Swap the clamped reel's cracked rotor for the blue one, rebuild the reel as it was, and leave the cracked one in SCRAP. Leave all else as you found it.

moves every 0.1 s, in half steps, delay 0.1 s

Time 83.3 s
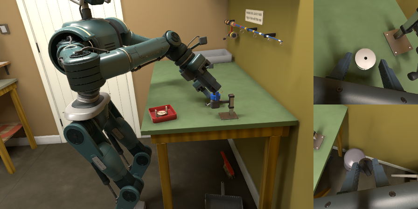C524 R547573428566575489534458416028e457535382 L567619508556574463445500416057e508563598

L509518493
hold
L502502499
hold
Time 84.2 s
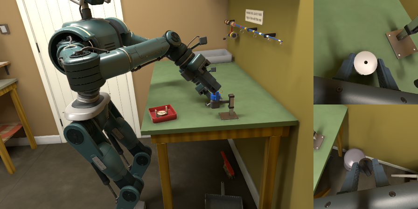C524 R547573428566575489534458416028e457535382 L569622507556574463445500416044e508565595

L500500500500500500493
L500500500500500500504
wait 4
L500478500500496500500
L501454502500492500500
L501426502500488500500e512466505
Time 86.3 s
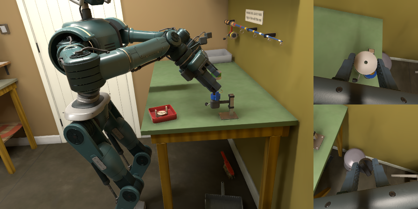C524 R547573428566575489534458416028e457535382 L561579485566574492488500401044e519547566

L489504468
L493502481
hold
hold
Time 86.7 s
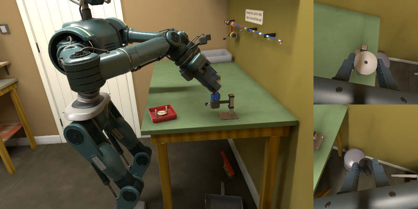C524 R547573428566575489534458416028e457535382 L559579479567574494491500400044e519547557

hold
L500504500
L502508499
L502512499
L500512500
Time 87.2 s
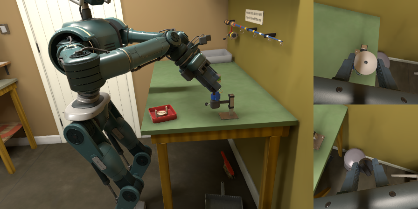C524 R547573428566575489534458416028e457535382 L559580479567574494491500400044e519547557

L500512500
L500512500
L500512500
L500510500
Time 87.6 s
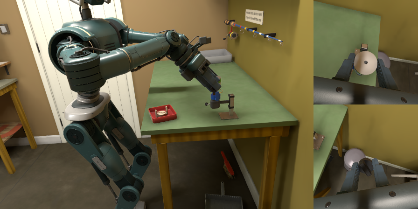C524 R547573428566575489534458416028e457535382 L559583479567574494491500400044e518549557

L500508500
hold
hold
hold
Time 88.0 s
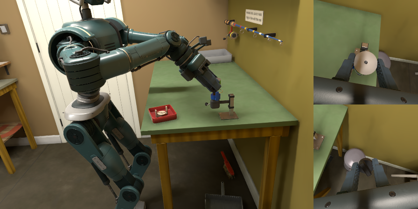C524 R547573428566575489534458416028e457535382 L559584479567574494491500400044e518550557

L500510500
L500522500
L500528500
L500524500
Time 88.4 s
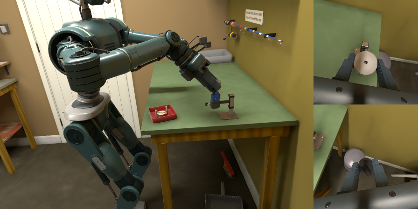C524 R547573428566575489534458416028e457535382 L559587479567574494491500400044e518551557

L500518500
L500514500500500500513
L500508500
hold
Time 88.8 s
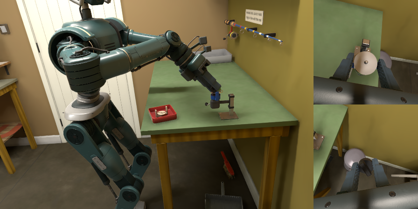C524 R547573428566575489534458416028e457535382 L559591479567574494491500400054e518553557

hold
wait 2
L500480500
R501500504 L499458502
R503502520500500508500 L496444509
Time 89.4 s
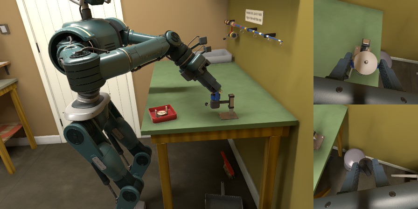C524 R547573428566575489534458416028e457535382 L559590479566574494491500400057e518552557

R509506541502500516500 L492448523500504500500
R516508566505500526500 L485464550499510498500
R521512583506500536500 L476478577499516496500
R522510594507500540500 L469488596499518498500
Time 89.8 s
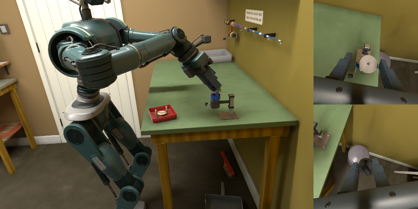C524 R549575436557581490538463415028e466534387 L557580484567574492487500401057e519548564

R521510598507500540500 L467488603499520498500
R521510596506498538500 L465486605499520498500
R521510596506498538500 L465486605499522498500
R521508596506498538500 L465486603499520498500e445484630
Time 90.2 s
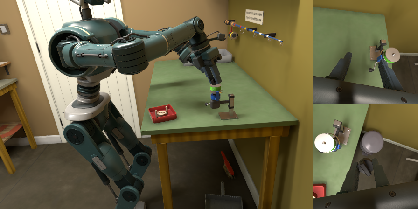C524 R554577455532594494546479414028e485532404 L551577505567572482474500404057e516548589

R520508592506500538500 L466488595499518496500
R516514579507500531500 L474490572499514498500
R513522561505500526500 L484494548502510499500
R509528533504500513500 L492496523
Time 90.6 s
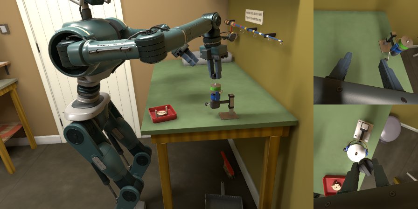C524 R558579474507600499550495414028e498532425 L544574524565571472461499408057e504545613

R504530513502500506500 L498500509500502500500
R502520499
hold
hold
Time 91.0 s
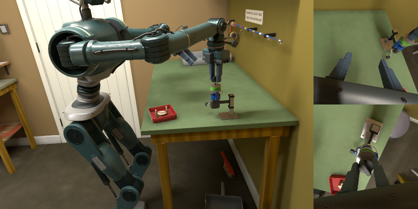C524 R559584479500600500550500414028e500534432 L543573527564571471459500409057e500545617

R500500500
hold
R500504500
R500510500
R500512500
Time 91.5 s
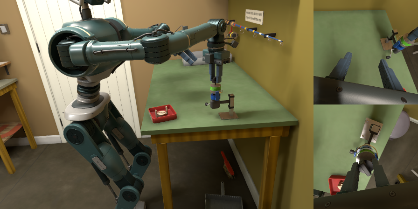C524 R559585479500600500550500414028e500534432 L543573527564571471459500409057e501545617

R500512500
R500510500
R500510500
R500506500
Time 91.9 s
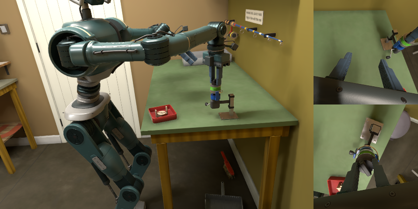C524 R559587479500600500550500414028e500536432 L543573527564571471459500409057e501545617

R500500500
hold
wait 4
R500500500500524500500
R500500500501550502500
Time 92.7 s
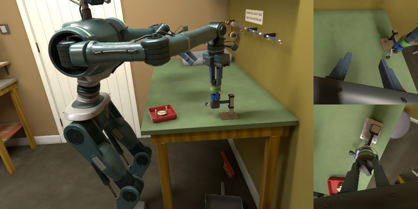C524 R559587478500600500549500413028e500536432 L543573527564571471459500409057e501545617

R500500500501580502500
R500500500501602502500
R500500500499614502500
R501500502499616502500
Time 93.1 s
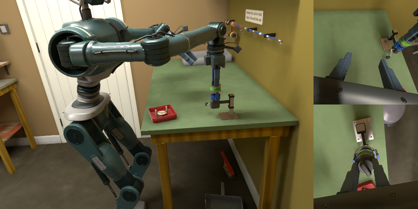C524 R559587478500600500490500400028e500536432 L543573527564571471459500409057e501545617

R501500502501618502500
R501500502501618502500
R501500502499618502500
R501500502499616502500
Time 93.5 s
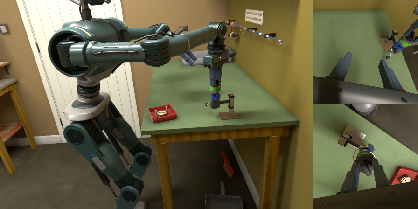C524 R559587478500600500419500441027e500536432 L543573527564571471459500409057e501545617

R501500502499616502500
R501500502499616502500
R501500502499616502500
R502500501499618502500
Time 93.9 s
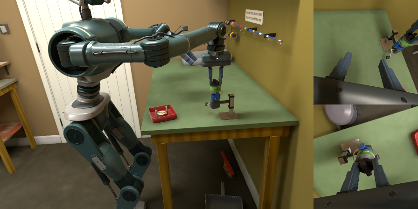C524 R559587478500600501402500520027e500537431 L543573527564571471459500409057e501545617

R503500503499616504500
R503500503499616504500
R503500503499616502500
R502500501501618502500
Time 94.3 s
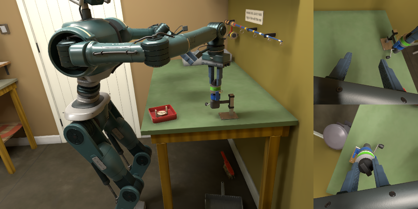C524 R558587478500600500449500586027e500537432 L543573527564571471459500409057e501545617

R502500501501618502500
R504500501501618502500
R504500501501618502500
R504500501500616500500
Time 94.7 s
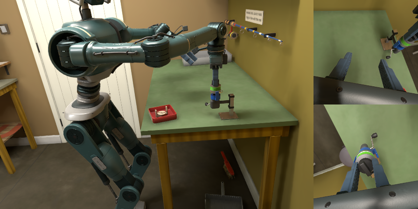C524 R558587478499600500530500596027e500537432 L543573527564571471459500409057e501545617

R504500501498616501500e498508501
R504500499498618501500
R504500499498616501500
R504500499499618502500
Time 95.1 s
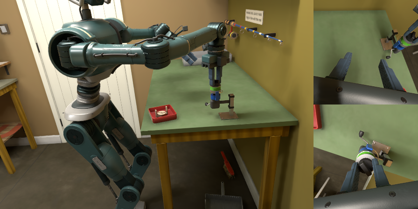C524 R558588479500600501590500543027e500538432 L543573527564571471459500409057e501545617

R502500499497618503500
R502500499497612503500
R502500499499594502500
R502500499499568502500
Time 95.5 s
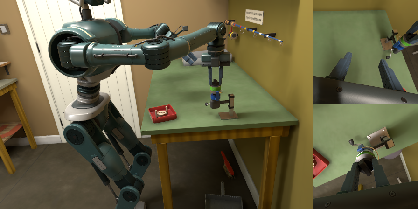C524 R559588479501600501593500464027e500539432 L543573527564571471459500409057e501545617

R502498499499538502500
R502494499
hold
hold
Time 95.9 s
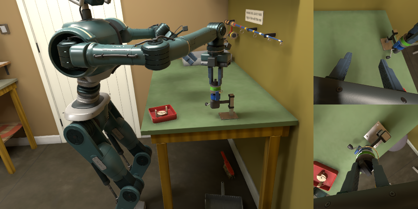C524 R559588479501600500582499443027e500539432 L543573527564571471459500409057e501545617

R502496499501500502500
R502498499501496502510
R502498499501476502500
R500498500501452502500
R498500501500422500500
R500500500499398498500
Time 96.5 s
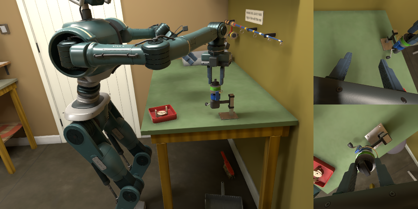C524 R559587479500600500590500457037e500539432 L543573527564571471459500409057e501545617

R500500500499384498500
R500500500500384500500
R500500500502384499500
R500500500502382499500
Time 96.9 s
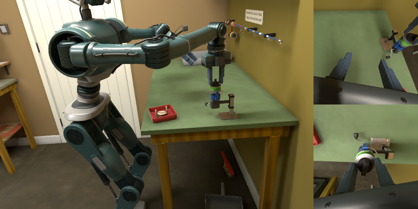C524 R559587479500600500595500532037e500538432 L543574527564571471459500409057e501545617

R499500498501382498500
R500500500499382498500
R500500500499384498500
R500500500502384499500
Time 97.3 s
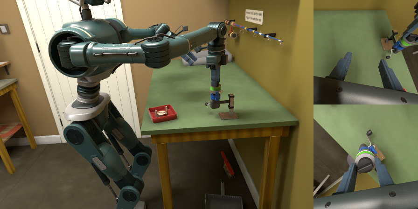C524 R559587478500600500539500592037e500537432 L543573527564571471459500409057e501545617

R500500500502384499500
R500500500501384498500
R501500502501384498500
R500500500500384500500
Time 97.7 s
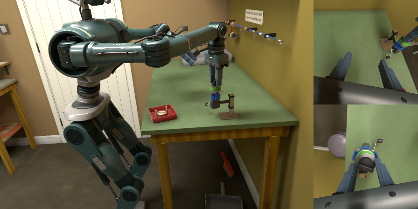C524 R559587479500600500458500591037e500537432 L543573527564571471459500409057e501545617

R500500500500384500500
R500500500502384499500
R500500500501384498500
R500500500501384498500
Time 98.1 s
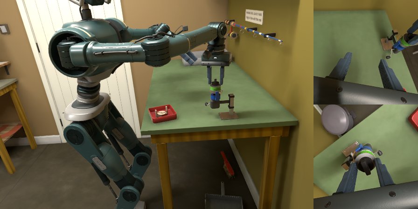C524 R559587479500600500405500530037e500536432 L543573527564571471459500409057e501545617

R500500500502382499500
R500500500500384500500
R500500500499384498500
R500500500501384498500
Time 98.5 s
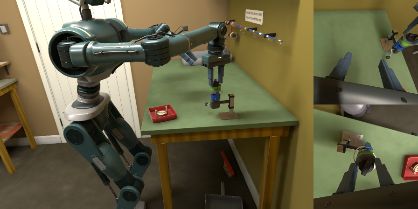C524 R559587478500600500414500450037e500536432 L543573527564571471459500409057e501545617

R500500500502384499500
R500500500500384500500
R500500500500384500500
R500500500502388499500
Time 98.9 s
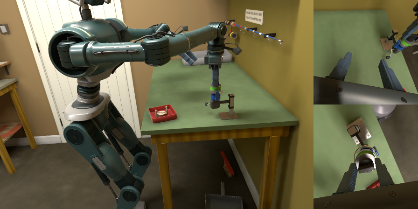C524 R559587479500600500479500402037e500536432 L543573527564571471459500409057e501545617

R500500500502406499500
R500500500499436498481
R500500500499486498500
R500500500500534500500
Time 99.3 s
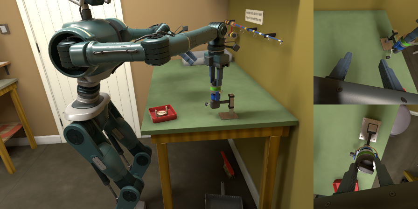C524 R559587479500600500543500410032e500536432 L543573527564571471459500409057e501545617

R500500500501576502500
R500500500500602500500
R500500500501616502500
R500500500499618502500
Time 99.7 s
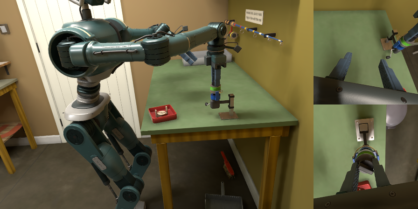C524 R559587478501600500500500400029e500536432 L543573527564571471459500409057e501545617

R501500502499616502500
R501500502499616502500
R501500502499616502500
R501500502499618504500
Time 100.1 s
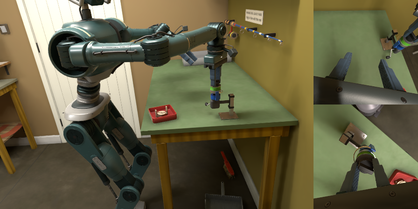C524 R559587478501600500426501433029e500536431 L543573527564571471459500409057e501545617

R501500502499618504500
R501500504499616504500
R501500504501616504500
R501500504501618504500
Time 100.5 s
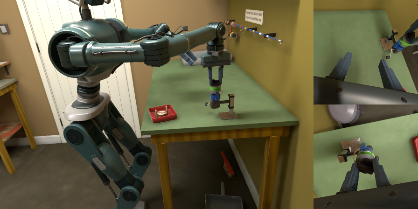C524 R559587478502600500401502510029e500536431 L543573527564571471459500409057e501545617

R503500503501618504500
R503500503502618506500
R503500503503618503500
R503500503503616503500
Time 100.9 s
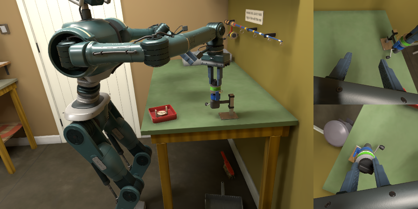C524 R558588478501600499441502581029e500536432 L543573527564571471459500409057e501545617

R505500503503616503500
R504500501502616501500e498512501
R504500501502616501500
R504500501502618501500
